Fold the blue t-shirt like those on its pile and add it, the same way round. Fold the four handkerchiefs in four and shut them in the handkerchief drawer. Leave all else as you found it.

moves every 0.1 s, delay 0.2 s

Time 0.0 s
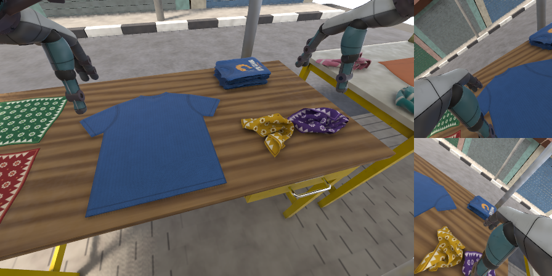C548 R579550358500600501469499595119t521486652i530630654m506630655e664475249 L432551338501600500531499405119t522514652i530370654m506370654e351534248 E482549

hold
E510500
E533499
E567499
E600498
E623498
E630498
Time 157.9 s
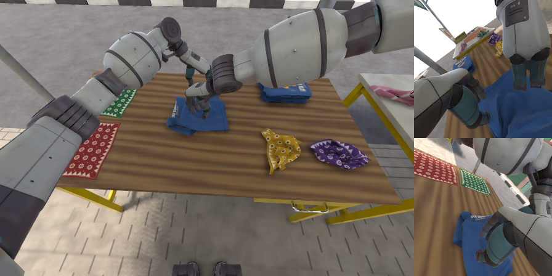C556 R497624370505600502425502567034t521531653i530585654m506585654e612516325 L496624409500600500400500504034t521469653i530415654m506414654e411583321 E500556

R518503500498484501500e514502492 L516501501
R519504500498484501500e518510491 L516503501
R518502501499483501500e519516491 L516501502
R518503500499483501500e519522491 L516503501e510499505
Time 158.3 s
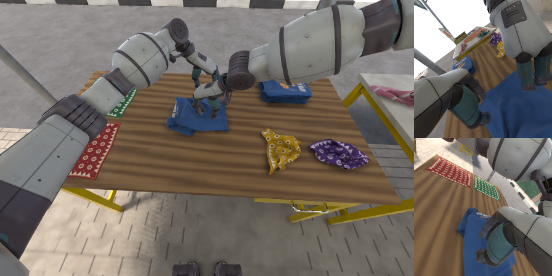C556 R505625370503600502412502548034t521531653i530585654m506585654e618514322 L503625409500600500400500504034t521469653i530415654m506414654e416584323 E500556

R517503500498483501500 L517502501
R518501501499484501500 L516500502
R519504499498483500500 L516503501
R517503500499484500500 L515502501
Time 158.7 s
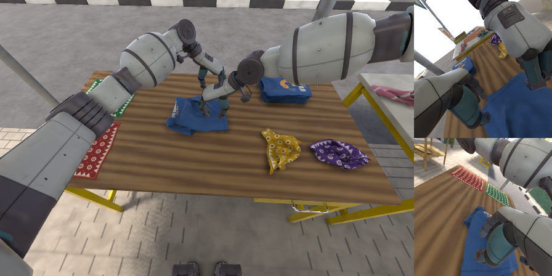C556 R512625371501600501403501525034t521531653i530585654m506585654e626522318 L510625410500600500400500504034t521469653i530415654m506414654e420583325 E500556

R510502500499490501500 L509501501
L503501500
R500500500
hold
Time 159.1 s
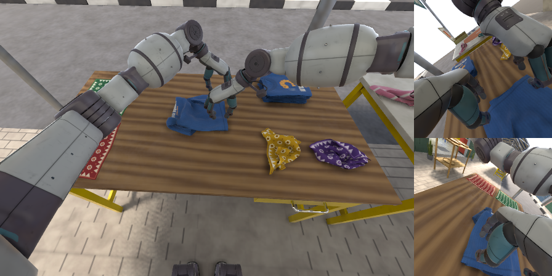C556 R518627370500600500400500505034t521531653i530585654m506585654e631532314 L515627410500600500400500504034t521469653i530415654m506414654e424583326 E500556

hold
hold
hold
L500501501
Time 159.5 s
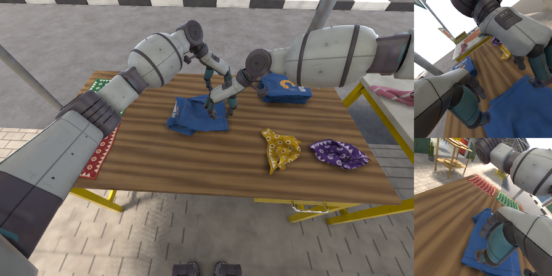C556 R519627371500600500400500505034t521531653i530585654m506585654e631533315 L516626410500600500400500504034t521469653i530415654m506414654e424583326 E500556

hold
L500500500
hold
hold
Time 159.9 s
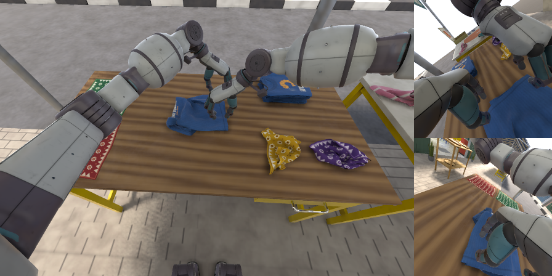C556 R519627371500600500400500505034t521531653i530585654m506585654e631533315 L516627411500600500400500504034t521469653i530415654m506414654e425583326 E500556

R502509500t500501500e499502501 L496509506t500498500
R504519501t501505499i500498500m500498500e499507501 L493518512t501495499i500503500m500502500
R506524502t500501500i499500500m500499500e499512501 L491524515t500499500i500501500m500501500
R505523502500499500500i500499500e498513501 L492523514
R503523500 L495523508
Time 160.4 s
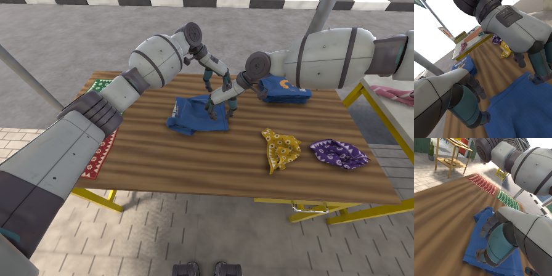C556 R519630371500600500400500505032t521532653i530585654m506585654e631534315 L514630413500600500400500504032t521468653i530415654m506415654e426584327 E500556

R501522500 L499521503
R500515499t500499500 L500514500t500501500
L499505500
hold
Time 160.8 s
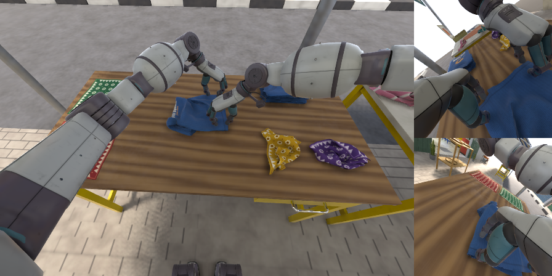C556 R521640371500600500400500504031t521533653i530584654m506584654e630540315 L512640417500600500400500505032t521468653i530416654m506416654e430585326 E500556

hold
hold
hold
R500501500 L500501500
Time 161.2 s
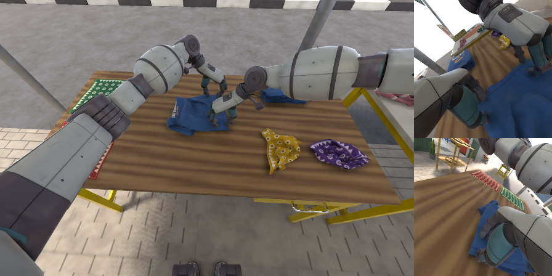C556 R521641371500600500400500504032t521532653i530584654m506584654e630541316 L512641417500600500400500504032t521468653i530416654m506416654e430586326 E500556

R500502500 L500503500
R500503500 L500504500
R500503500 L500504500
R500503500 L500503500
R500503500500501500500 L501503500
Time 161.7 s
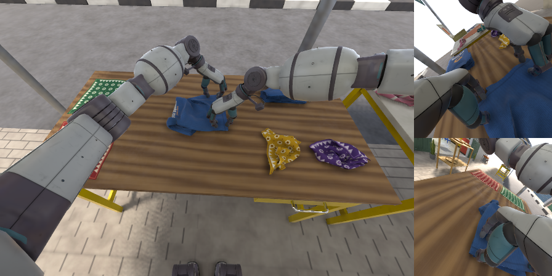C556 R521642371500600500400500504032t521532653i530584654m506584654e630541316 L512642417500600500400500504032t521468653i530416654m506416654e430586326 E500556

R500503501 L501504500
R500503500 L500504500
R500504500 L500504500
Ri500501500 L500503501
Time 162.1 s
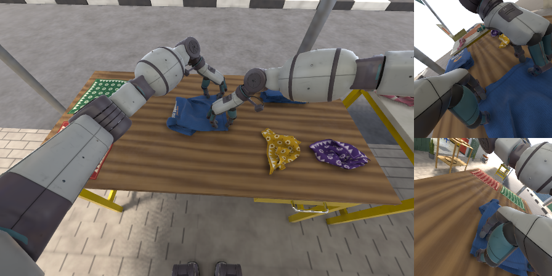C556 R521643371500600500400500505032t521532653i530584654m506584654e630542316 L512644417500600500400500504032t521468653i530416654m506416654e431587326 E500556

L500504501
L500504501
Ri500501501 L501504500
hold
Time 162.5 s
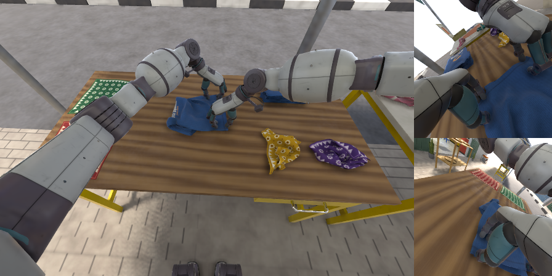C556 R521644371500600500400500505032t521532653i530584654m506584654e630542316 L512645417500600500400500504032t521468653i530416654m506416654e431587326 E500556

hold
Rm500501501
Ri500502500
Rt500503500i500498500m500497500 L499502501t500497500i500502500m500503500
R499503501t500504499i500497499m500499499 L497503501t501493499i500503500m500502500
R497503501t501513497i500491498m500496499 L495503501t501485497i500509498m500504499
R497504500500500500500t502521494i500486496m500494498 L495503501t502476493i500515496m500507498
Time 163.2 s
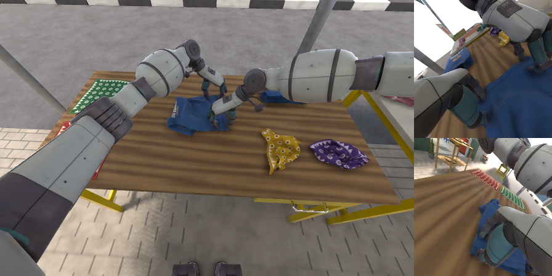C556 R521644372500600500400500505031t521532653i530583655m506584654e630542316 L512646417500600500400500504032t521468653i530416654m506416654e431588326 E500556

R497503500t503524493i500484496m500493498 L495503501t502477492i500515495m500508497
R498502500m500494498 L495503501t502484494i499511497m500507498
R498502500t501511496i499491497m500495499 L495502500t501489497m500505499
R497503500t501512496i499490497m500495499 L495502500i499508498
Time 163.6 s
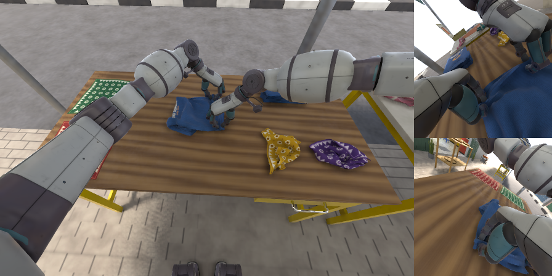C556 R519644371500600500400500505005t522550649i530572652m506577652e629543316 L511646417500600500400500504002t523449649i530428652m506424652e430588325 E500556

R497503500t501513496i499489497 L494503501t501488496i500510497m500504499
R497503500i500488496m500495499 L494504501t502487495i500512496m500505499
R497503500t502515495i500488496 L494504501i500513496
R497504500i500487495m501495499 L495504501t502486495m500505499
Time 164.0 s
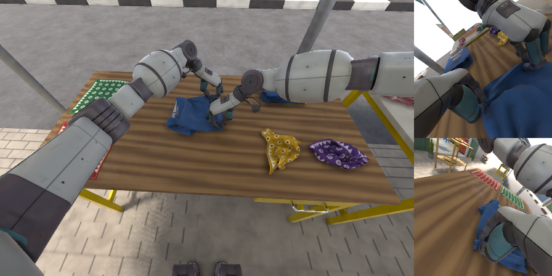C556 R518644372500600500400500505002t522550649i529571653m506573652e628543317 L509646417500600500400500504000t523448649i529427652m506427652e429588325 E500556

R497504500t502516494m501495499 L495504501i500513496m500505499
Rt502517494i499487496 Li500513496
Rm500495499 Lt502485494i500514495m501506498
R500503500i499487495m500495498 Lt501484494
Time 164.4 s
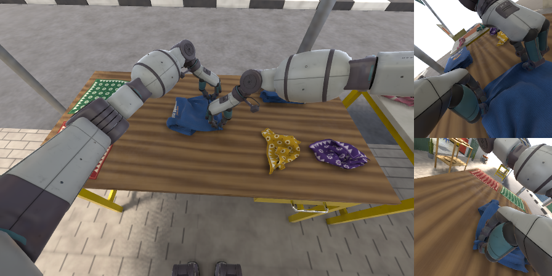C556 R517644372500600500400500505001t522550650i530570653m506572652e627543318 L507646417501600500400500504000t523448650i529428653m506428653e428588325 E500556

Rt502519493i500486495m500494498 Li500514495
hold
Lt501483493i499515495m500506498
Rt502520492i499485494m500493497
hold
R499503500 L499504500m500506498
R496496500m501494498 L496497500500500501500t502482493
R493487500 L492488501i500516494
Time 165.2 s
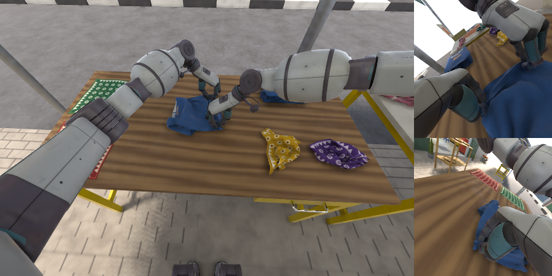C556 R517644372500600500400500505000t522550651i529569654m506570653e627543318 L507646417501600500400501504000t523448650i529429654m506430653e428588325 E500556

R491481500t503520492 L490481501500500501500m500506497
R490478500i500484494m500494497 L490478500t502481492
R487476499499500500500e494485505 L490476498
R483474500e491482507 L488474499
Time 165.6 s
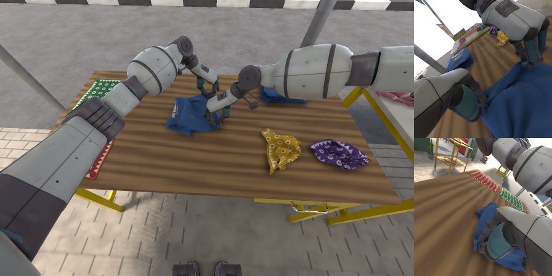C556 R515639371500600500400500505000t522550651i529569654m506570653e627540317 L504642417499600500400499504000t523449651i530429654m506430653e425587324 E500556

R481474500t503521492e490483507 L486474500
R481474500e489484507 L484474500
R481474499m501494498 L486473499
R481473499i499483494 L486473499
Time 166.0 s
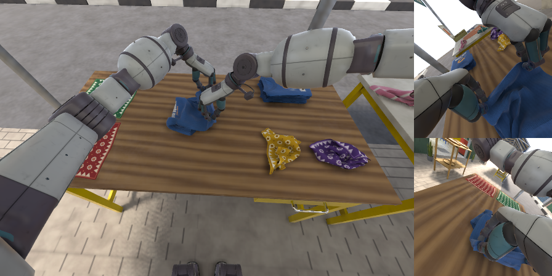C556 R508629371500600500400500505000t522550651i530569654m506569653e624534320 L499631417499600500400499504000t523449651i530429654m505431653e420583325 E500556

R482474499i499483493 L486474498
R482473500t502521491m500493497e488483506 L486474499
R481474499t502522491i499483493 L485473500
R481474500 L486473500
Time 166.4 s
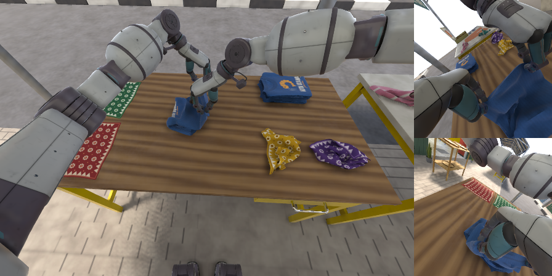C556 R500617371500600500400500505000t522550652i530569655m506569653e620528323 L493620416499600500400499504000t523449651i530429654m505431653e414579325 E500556

R481475499 L486474499e489486501
R481474500 L486474499
R481473500e486483505 L485472499
R481474499e487482504 L486474498
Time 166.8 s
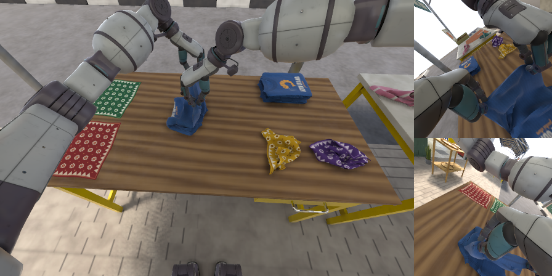C556 R493607371500600499400500505000t522550652i530569654m506569653e615521325 L487609416499600500400499504000t523449651i530429654m505431653e410574325 E500556

R482473499 L486474499
R482474499 L486473500
R481473500 L486473499
R481474500e486484503 L486473499
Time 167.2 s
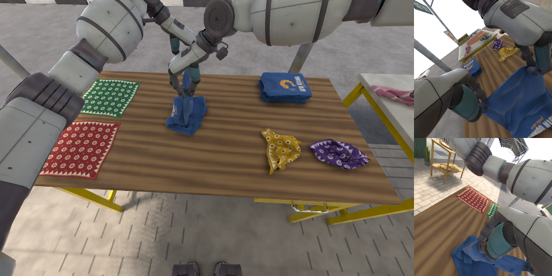C556 R485595370500600499400500505000t522550652i530569654m506568653e609514326 L481597415499600500400499504000t523449651i530429654m505431653e406569325 E500556

R481474500 L486473499
R482475500 L486476499
R489485499 L491485500
R496494500
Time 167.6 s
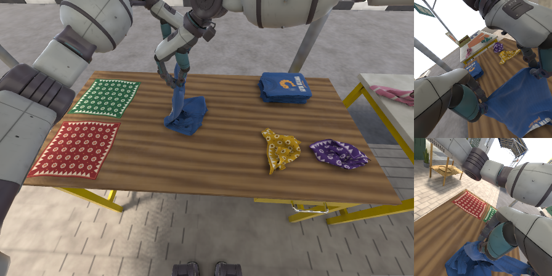C556 R477584370500600499400500505000t522550652i530569654m506568653e603508328 L475586415499600500400499504000t523449651i530429654m505431653e403564325 E500556

L501500500
hold
hold
hold
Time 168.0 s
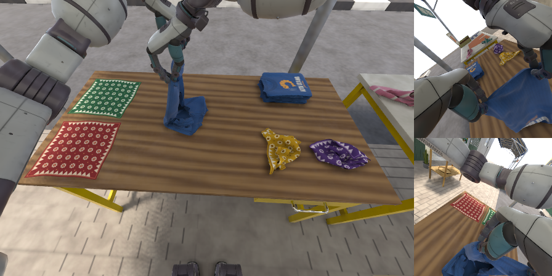C556 R474580370500600499400500505000t522550652i530569654m506568653e601507328 L473582415499600500400499504000t523449651i530429654m505431653e402562326 E500556

hold
L499500500
R500500500
hold
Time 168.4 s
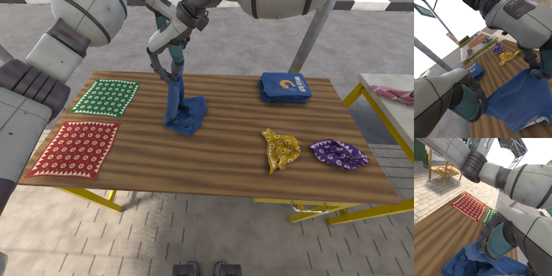C556 R474580370500600499400500505000t522550652i530569654m506568653e601507328 L473582415499600500400499504000t523449651i530429654m505431653e402562326 E500556

hold
hold
R506490498 L508489498
R513479496e512488492 L515479496e504489505
R518472495 L520472494e506485506
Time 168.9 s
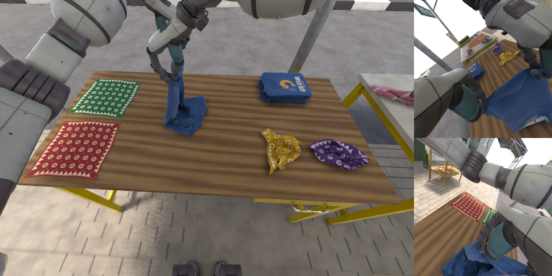C556 R474580370500600499400500505000t522550652i530569654m506568653e601507328 L473581415499600500400499504000t523449651i530429654m505431653e402562325 E500556

R518474493 L519473494
R517474495 L518474495
R516476496500499499500 L518476496
R516475497 L518475496
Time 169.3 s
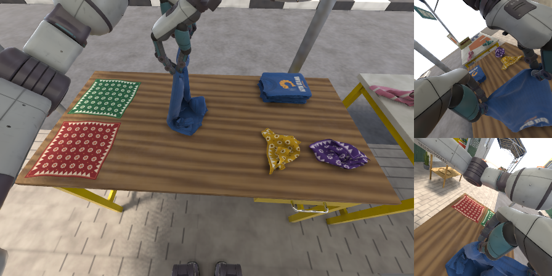C556 R481569368500600500400500505000t522550652i530569654m506568653e607502325 L480570413499600500400499504000t523449651i530429654m505431653e404557328 E500556

R516474495e512488489 L518474495
R517474495500500500500e513488488 L518474495500500499500
R516474495e513489488 L519474494
R516474495 L519474495
